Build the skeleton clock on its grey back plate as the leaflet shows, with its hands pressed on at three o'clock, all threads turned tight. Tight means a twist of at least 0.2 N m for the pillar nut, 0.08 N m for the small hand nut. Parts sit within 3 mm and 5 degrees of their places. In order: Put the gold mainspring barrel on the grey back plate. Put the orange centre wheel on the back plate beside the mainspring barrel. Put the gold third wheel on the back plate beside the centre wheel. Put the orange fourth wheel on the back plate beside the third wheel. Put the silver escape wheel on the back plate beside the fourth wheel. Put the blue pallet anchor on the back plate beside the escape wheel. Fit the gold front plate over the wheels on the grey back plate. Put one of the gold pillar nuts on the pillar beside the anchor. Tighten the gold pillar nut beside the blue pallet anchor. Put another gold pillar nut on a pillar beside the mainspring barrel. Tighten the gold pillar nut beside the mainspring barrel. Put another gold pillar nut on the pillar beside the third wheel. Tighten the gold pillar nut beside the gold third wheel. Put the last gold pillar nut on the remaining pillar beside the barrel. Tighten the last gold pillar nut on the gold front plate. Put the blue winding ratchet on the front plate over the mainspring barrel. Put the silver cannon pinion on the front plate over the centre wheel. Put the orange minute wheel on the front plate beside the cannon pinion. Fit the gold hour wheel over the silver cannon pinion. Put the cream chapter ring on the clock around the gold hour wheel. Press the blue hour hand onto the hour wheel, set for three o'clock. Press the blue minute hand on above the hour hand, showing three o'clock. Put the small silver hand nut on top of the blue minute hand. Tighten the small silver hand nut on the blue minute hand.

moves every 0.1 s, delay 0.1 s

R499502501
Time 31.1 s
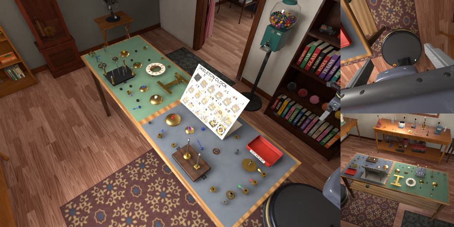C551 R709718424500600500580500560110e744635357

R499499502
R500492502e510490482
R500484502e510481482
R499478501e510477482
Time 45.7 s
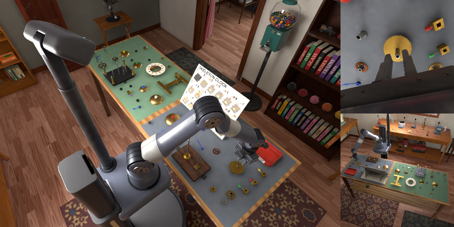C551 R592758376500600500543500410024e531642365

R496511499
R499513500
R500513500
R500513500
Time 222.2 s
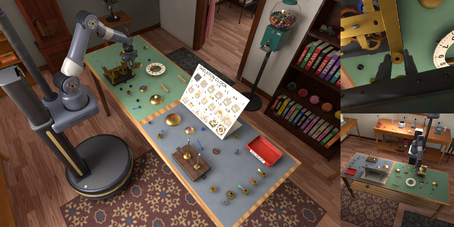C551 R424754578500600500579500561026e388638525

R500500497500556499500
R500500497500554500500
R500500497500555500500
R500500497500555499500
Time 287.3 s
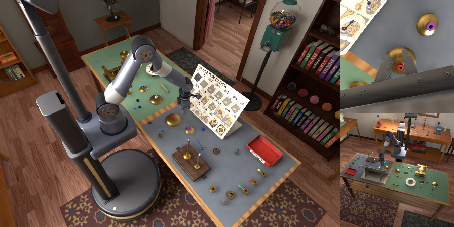C551 R522756463500600500517500401025e469632449

R543505467500492499500
R541505469499492499500
R539504470499492500500
R534504475500494500500
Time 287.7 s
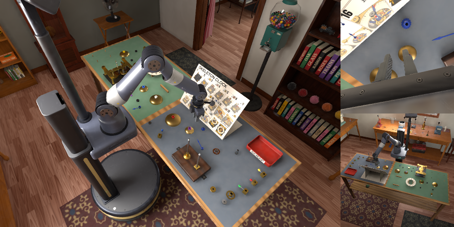C551 R541758449500600500529500404025e480640442

R524503482500496499500
R512502491
hold
hold
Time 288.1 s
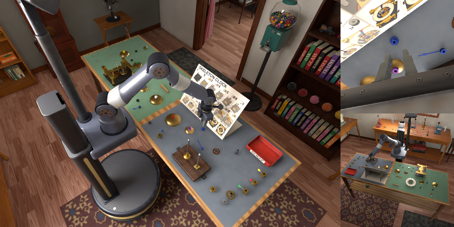C551 R550759443500600500534500406025e485646437

R499500500
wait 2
R498501500
R498501501
hold
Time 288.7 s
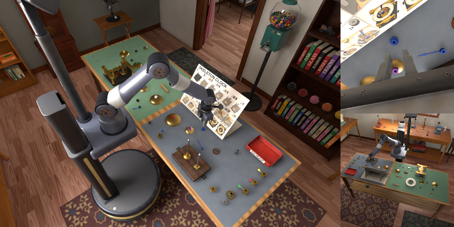C551 R550759443500600500534500406025e485645437

hold
hold
R502512501500499500500
R505523504500498500500
R506526505
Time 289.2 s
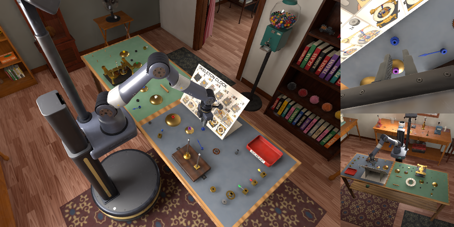C551 R550760443500600500534500406025e486647438

R505522504500499500500
R502519502
R500516501
R499514500
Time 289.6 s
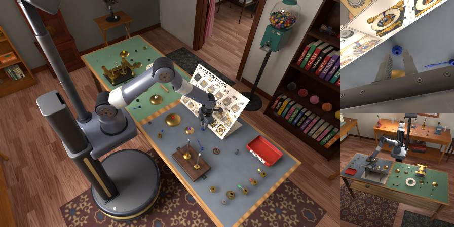C551 R552770445500600500536500407025e491654439

R499513499
R499509499
hold
hold
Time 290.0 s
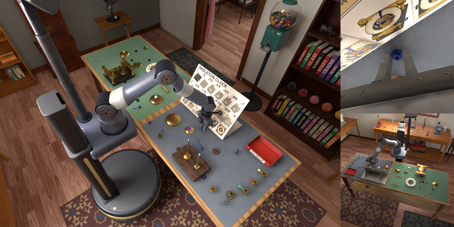C551 R552775445500600500536500407025e493657439

R499500500500500500484
hold
R500501500
hold
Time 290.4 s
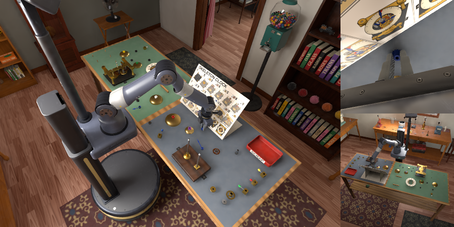C551 R552775445500600500536500407014e493657439

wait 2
R499489500500500500495
R498475500
R495461502
R490457506
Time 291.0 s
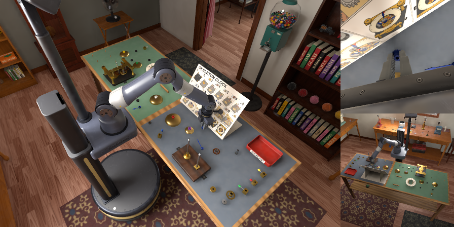C551 R552770445500600500536500407013e491653439

R477465517
R463480527
R457490531
R456493532
